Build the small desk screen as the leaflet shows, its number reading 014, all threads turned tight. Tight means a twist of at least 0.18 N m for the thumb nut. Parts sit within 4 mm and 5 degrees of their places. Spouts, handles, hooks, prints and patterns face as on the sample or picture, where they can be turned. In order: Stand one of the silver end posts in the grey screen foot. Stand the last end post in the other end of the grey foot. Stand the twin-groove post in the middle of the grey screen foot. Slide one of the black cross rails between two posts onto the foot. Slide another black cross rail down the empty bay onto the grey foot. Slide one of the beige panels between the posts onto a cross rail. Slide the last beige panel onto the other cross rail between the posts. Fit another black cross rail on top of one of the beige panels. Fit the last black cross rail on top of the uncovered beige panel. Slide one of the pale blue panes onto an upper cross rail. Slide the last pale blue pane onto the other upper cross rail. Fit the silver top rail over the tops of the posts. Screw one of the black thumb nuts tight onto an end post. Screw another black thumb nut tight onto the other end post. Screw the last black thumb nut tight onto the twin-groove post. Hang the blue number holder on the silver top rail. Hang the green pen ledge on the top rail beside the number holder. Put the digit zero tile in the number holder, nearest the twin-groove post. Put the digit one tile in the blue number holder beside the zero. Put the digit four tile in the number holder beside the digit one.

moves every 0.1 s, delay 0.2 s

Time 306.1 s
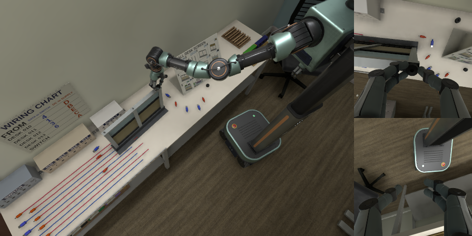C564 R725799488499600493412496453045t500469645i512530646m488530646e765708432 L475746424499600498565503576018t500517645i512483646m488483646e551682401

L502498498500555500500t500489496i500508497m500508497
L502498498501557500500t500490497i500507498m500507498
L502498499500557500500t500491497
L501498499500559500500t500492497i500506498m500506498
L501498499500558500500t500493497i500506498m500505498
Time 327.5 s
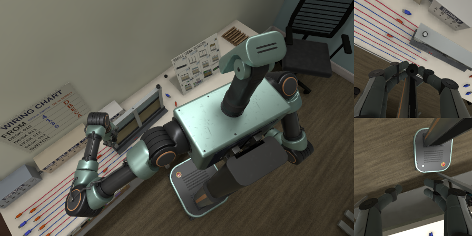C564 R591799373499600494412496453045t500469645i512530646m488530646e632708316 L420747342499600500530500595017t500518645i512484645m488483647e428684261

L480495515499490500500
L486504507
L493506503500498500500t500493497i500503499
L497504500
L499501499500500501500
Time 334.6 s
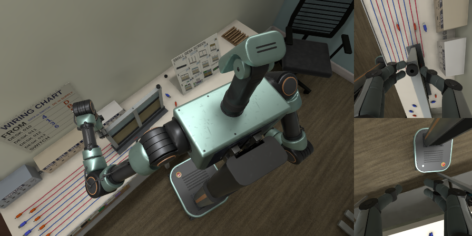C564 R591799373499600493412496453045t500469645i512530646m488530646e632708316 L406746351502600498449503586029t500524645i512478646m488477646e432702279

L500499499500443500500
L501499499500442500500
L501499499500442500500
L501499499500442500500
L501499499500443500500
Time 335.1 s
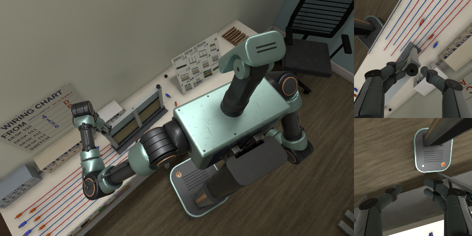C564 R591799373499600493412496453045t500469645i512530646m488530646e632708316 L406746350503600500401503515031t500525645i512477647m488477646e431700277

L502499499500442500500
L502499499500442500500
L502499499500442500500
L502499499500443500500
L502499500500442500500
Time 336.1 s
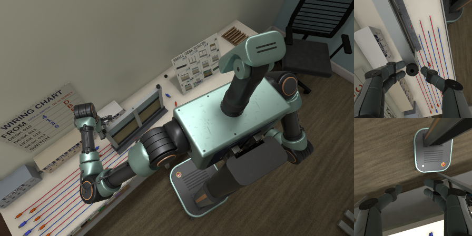C564 R591799373499600493412496453045t500469645i512530646m488530646e632708316 L406746350499600502535503406031t500525645i512477647m488477646e431698273

L501499501500442500500
L501499501500443500500
L501499501500443500500
L501499501500442500500
L501499501500442500500
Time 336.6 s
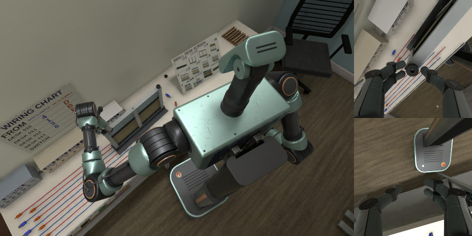C564 R591799373499600494412496453045t500469645i512530646m488530646e632708316 L407746350497600501600503494031t500525645i512477647m488477646e432700275

L501499501500441500500
L500499500500442500500
L500499500500443500500
L500499500500443500500
L500499500500446500500t500496500i500504500m500504500
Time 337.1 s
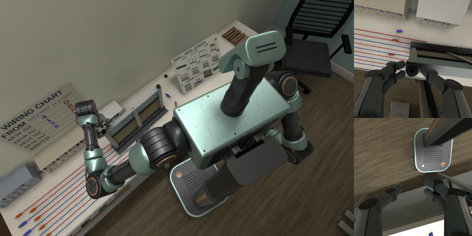C564 R591799373499600493412496453045t500469645i512530646m488530646e632708316 L406746351499600498555503584031t500525645i512477647m488477646e433703278

L500499500500463500500t500495500i500505500
L501499500500484500500i500505500m500504500
L501499500500495500500t500496500i500504500m500504500
Lt500494498i500505499m500505499
Lt500486495i500511497m500510497
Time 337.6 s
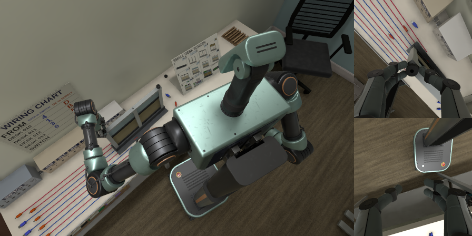C564 R591799373499600493412496453045t500469645i512530646m488530646e632708316 L406746351500600497493503600022t500520645i512481647m488481646e433703279

Lt500490496i500508497m500507497
L501499500500504500500t500492497m500507498
L502499499500523500500t500493498
L502498499500544500500i500506498m500506499
L502498499500555501500
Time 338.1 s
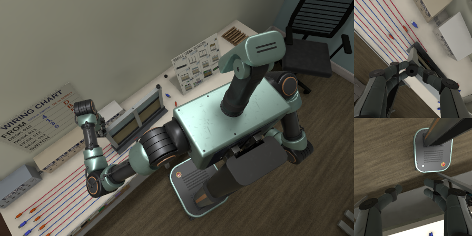C564 R591799373499600493412496453045t500469645i512530646m488530646e632708316 L406747351501600497495503600016t500517644i512484646m488484646e433703279

L502499499500558501500
L502499499500559500500
L502499499500559500500m500505498
L501499499500557500500t500494498i500505499m500504498
L501499499500557500500t500495498i500504499
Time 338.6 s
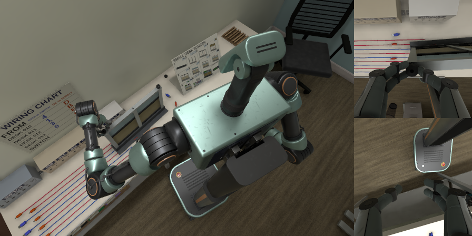C564 R591799373499600493412496453045t500469645i512530646m488530646e632708316 L407746351498600498583503556016t500517645i512484646m488484646e433702278

L501499498500559500500m500504499
L501499499500558500500
L500499499500558500500
L500499499500557500500
L500499499500557500500
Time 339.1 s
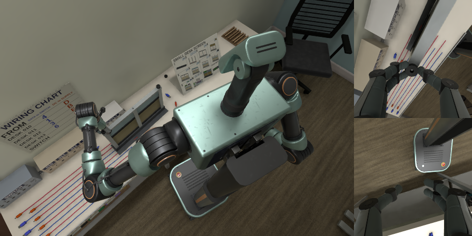C564 R591799373499600493412496453045t500469645i512530646m488530646e632708316 L407747350498600501590503456017t500517645i512484646m488483646e432700275

L500499499500558500500
L500499500500558500500
L500499500500558500500
L500499500500558500500
L500499500500558500500
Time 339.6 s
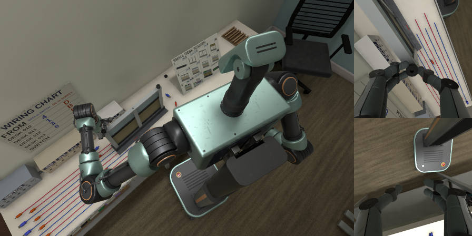C564 R591799373499600494412496453045t500469645i512530646m488530646e632708316 L406747350500600503509503400017t500517645i512484646m488483646e431697273

L500499501500558500500
L501499501500559500500
L501499501500558501500
L501499500500557501500
L501499501500558500500
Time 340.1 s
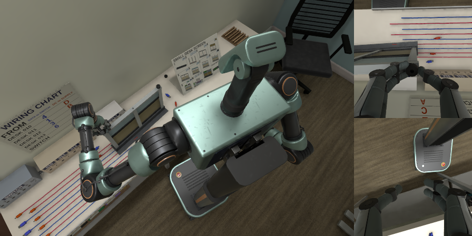C564 R591799373499600494412496453045t500469645i512530646m488530646e632708316 L406747350503600502418503443017t500517645i512484646m488484646e431698275

L501499501500558500500
L501499501500559500500
L501499501500559500500
L502499501500558500500
L502499501500555500500t500497499i500503499m500503499
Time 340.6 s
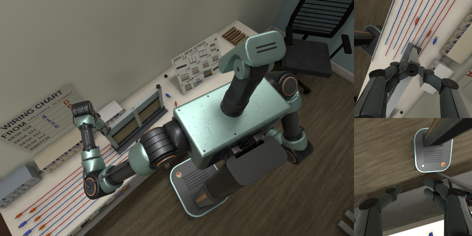C564 R591799373499600494412496453045t500469645i512530646m488530646e632708316 L406747350503600499409503542017t500517645i512484646m488483646e432701278

L502498500500537500500t500499500i500501500m500501500
L501499500501516501500t500501500i500499500m500499500
L501499500501505501500t500502500i500498500m500498500
L501499499500501500500t500503500i500497500m500496500
Lt500504500i500495500m500495500
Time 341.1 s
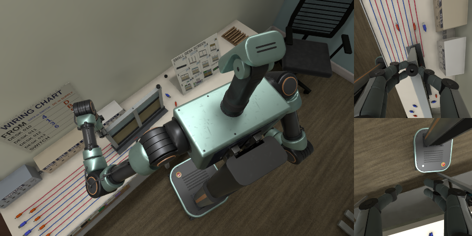C564 R591799373499600493412496453045t500469645i512530646m488530646e632708316 L406747351501600498453502588019t500518645i512483647m488483647e433702279

L501499500t500504500i500495500m500495500
Lt500504500
L501499500500496500500
L501499500500477500500
L500499499500456500500
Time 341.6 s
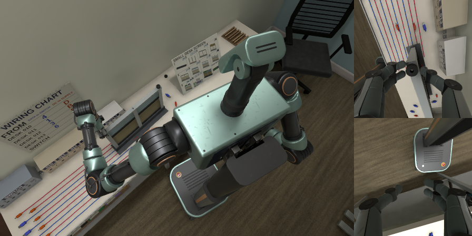C564 R591799373499600493412496453045t500469645i512530646m488530646e632708316 L406747351502600498453503588030t500524645i512477647m488477647e433702279

L500498499500445500500
L500499498500442500500
L501499498500443500500
L501499498500443500500
L501499499500442500500
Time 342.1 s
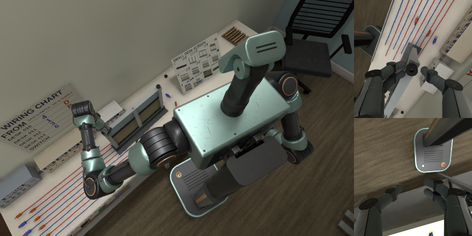C564 R591799373499600493412496453045t500469645i512530646m488530646e632708316 L406747350503600500403503524031t500525645i512477647m488476647e432701278

L501499499500442500500
L502499499500443500500
L502499499500443500500
L502499499500443500500
L502498500500442500500
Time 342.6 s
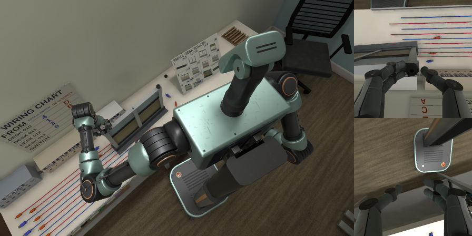C564 R591799373499600493412496453045t500469645i512530646m488530646e632708316 L406747350502600502430503429031t500525645i512477647m488476647e431698275

L502498500500442500500
L502499500500441500500
L502499500501442500500
L502499500501442500500
L502499500500443500500
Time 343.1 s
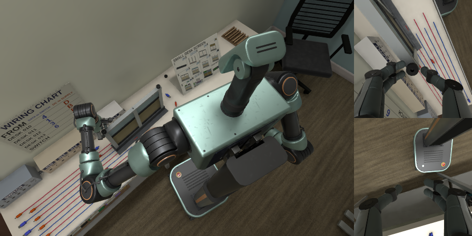C564 R591799373499600493412496453045t500469645i512530646m488530646e632708316 L406746350499600502527503404031t500525645i512477647m488476647e431697274

L502499501500442500500
L502499501500442500500
L501499501500442500500
L501499501500442500500
L500499501500442500500
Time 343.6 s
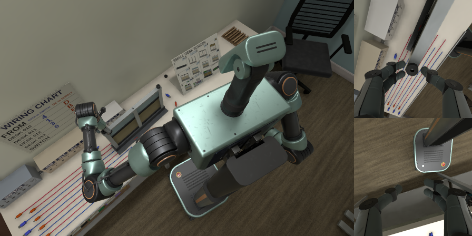C564 R591799373499600493412496453045t500469645i512530646m488530646e632708316 L407746350497600501596503473031t500525645i512477647m488476647e432699275

L500499501500442500500
L501499500500443500500
L501499500500442500500
L500499500500442500500
L500499500500443500500
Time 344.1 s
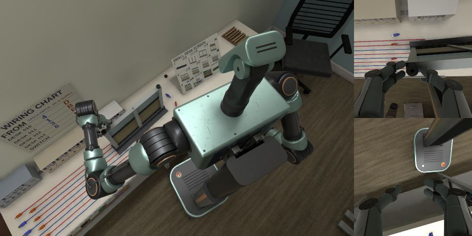C564 R591799373499600493412496453045t500469645i512530646m488530646e632708316 L406746351498600498571503570031t500525645i512477647m488476647e433702278

L500499500500446500500t500496500i500504500m500504500
L500499500500463500500i500505500m500505500
L501499500500483500500t500496500i500505500m500505500
Lt500496500i500504500m500504500
Lt500493498i500505498m500505498
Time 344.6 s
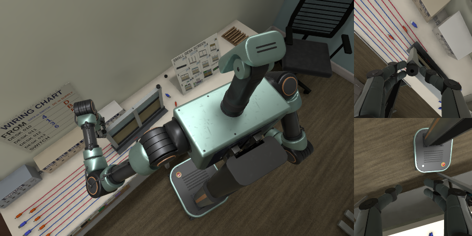C564 R591799373499600493412496453045t500469645i512530646m488530646e632708316 L406746351501600497495503600025t500522645i512480647m488480647e433703279

Lt500498500i500502500m500502500
Lt500495499i500504499m500505499
L501498500500504500500t500489496i500509497m500509497
L501498500500523501500t500485494i500512496m500512496
L501499500500544501500t500488495i500510497m500510497
L502499499500555500500t500489496i500509497
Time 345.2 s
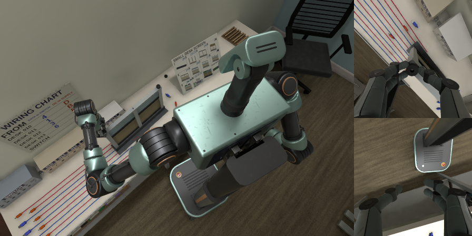C564 R591799373499600493412496453045t500469645i512530646m488530646e632708316 L406746351501600497495503600018t500518645i512483646m488483646e433703279

L502498499500557500500t500490496i500507497m500509497
L502498499500557500500t500491497i500507498m500508498
L502499499500557500500t500492497i500506498m500507498
L501499498500557500500
L501499498500557500500t500493498i500505499m500506498
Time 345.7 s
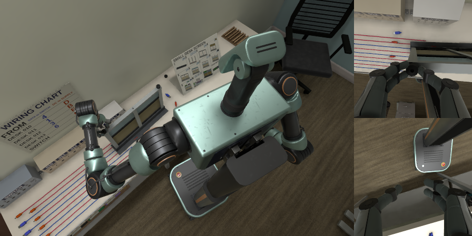C564 R591799373499600493412496453045t500469645i512530646m488530646e632708316 L406746351498600498577503564017t500518645i512484646m488483646e433702278

L501499498500558500500
L501499499501558500500t500494498
L501499499500558500500i500505498m500505498
L501499499500557500500t500495498i500504498
L500499499500558500500i500503499m500504499
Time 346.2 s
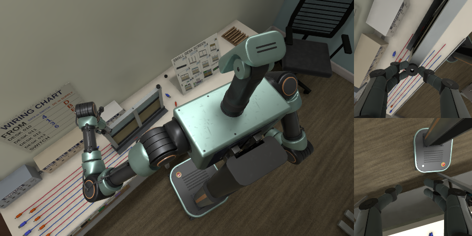C564 R591799373499600493412496453045t500469645i512530646m488530646e632708316 L406746350498600501594503466018t500518645i512484647m488483647e432699274

L500499500500557500500
L500499500500557500500t500494498i500504499m500505499
L500499500500558500500i500505498
L500499500500558500500m500505498
L500499500500559500500
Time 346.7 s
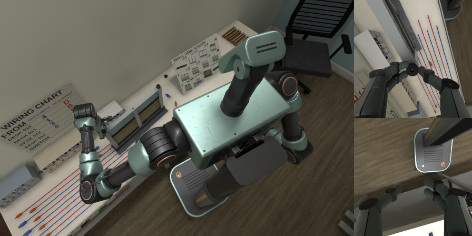C564 R591799373499600493412496453045t500469645i512530646m488530646e632708316 L406746350500600503529503404018t500519645i512483647m488483647e431697273

L500499500500558500500
L500498501500559501500
L500498501501558501500t500493498
L501499501500558500500m500506498
L501499501500558500500
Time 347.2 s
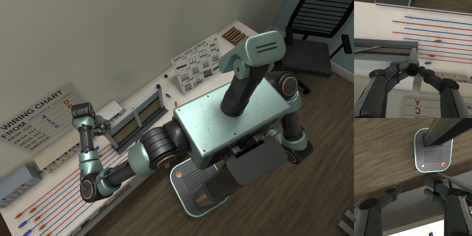C564 R591799373499600493412496453045t500469645i512530646m488530646e632708316 L406746350502600502424503435018t500519645i512484646m488483646e431698275

L501498501500558500500
L501498501500557501500
L501499501500558501500
L502499500500559500500
L502498500500553500500t500495498i500503499m500504499
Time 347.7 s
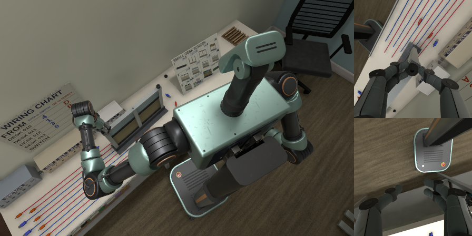C564 R591799373499600493412496453045t500469645i512530646m488530646e632708316 L406746351503600499405503532018t500518645i512484646m488483646e432701278

L502498500500537500500t500498500i500501500m500501500
L501499500500516500500t500501500i500499500m500499500
L501499500500505500500t500502500i500498500m500498500
Lt500503500i500497500m500497500
Lt500504500i500496500m500496500
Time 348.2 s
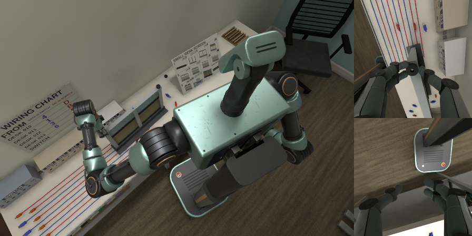C564 R591799373499600493412496453045t500469645i512530646m488530646e632708316 L406746351502600498453503588020t500519646i512483647m488482647e433702279

Lt500504500i500495500m500496500
hold
L501499500500498500500m500498500
L501499499500481500500t500501500
L501499499500459500500
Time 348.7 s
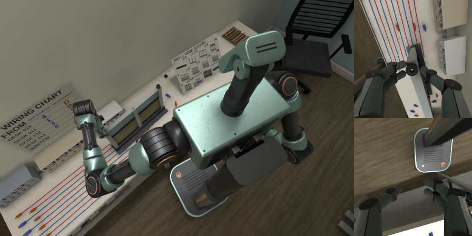C564 R591799373499600493412496453045t500469645i512530646m488530646e632708316 L406746351502600498454503589029t500524646i512477647m488478647e433702279

L500499499500446500500
L500499499500442500500
L500499499500443500500
L501499498500442500500
L501499498500443500500
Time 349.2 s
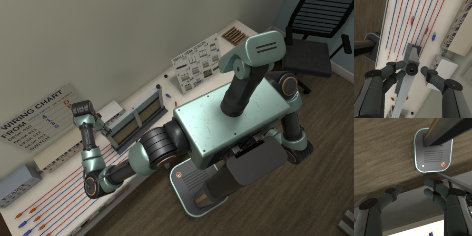C564 R591799373499600493412496453045t500469645i512530646m488530646e632708316 L406746351503600499408503539031t500525646i512476647m488477647e432701278

L501498499500442500500
L502498499500442500500
L502499499500442500500
L502500499500443500500
L502499500500442500500
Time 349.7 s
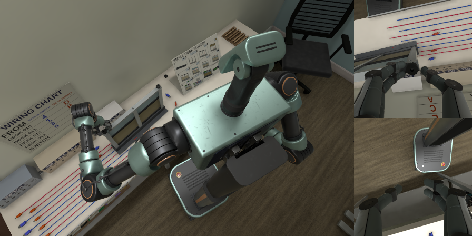C564 R591799373499600493412496453045t500469645i512530646m488530646e632708316 L406746350502600502420503440031t500525646i512476647m488477647e431698275

L502499500500443500500
L502499499500443500500
L502499500500443500500
L502499500500443500500
L502499501501443500500
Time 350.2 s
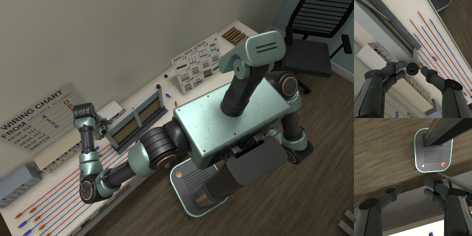C564 R591799373499600493412496453045t500469645i512530646m488530646e632708316 L406746350500600503512503401031t500525646i512476647m488477647e431697273

L502499501501442500500
L502499501500442500500
L501499500500445500500t500497500i500503500m500503500
L501499500500460500500t500495500i500505500m500506500
L501499500500480500500t500495500i500505500
